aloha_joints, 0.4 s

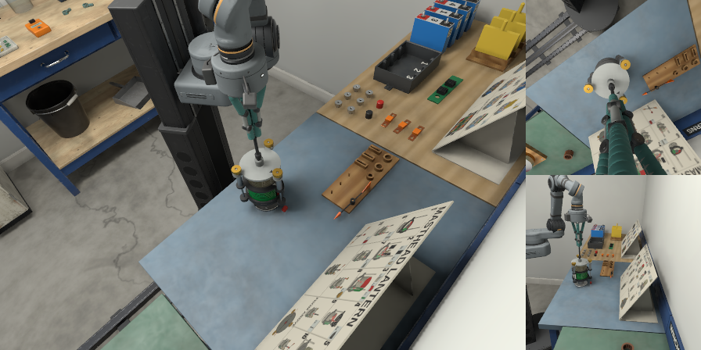R joints 5 72 10 94 -27 91 95, 285 -327 1115, 1 -1 -100, 35 94 0, 3. Torso joints 775. Base. Camera 512 -845 1667, -25 57 -78, 96 25 -12
[0.095, 1.264, 0.168, 1.635, -0.465, 1.589, 1.665, 0.02, 0.775, 0.000, 0.000, 0.000]

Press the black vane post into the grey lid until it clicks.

[0.081, 1.282, 0.179, 1.665, -0.442, 1.535, 1.683, 0.00, 0.775, 0.000, 0.000, 0.000]
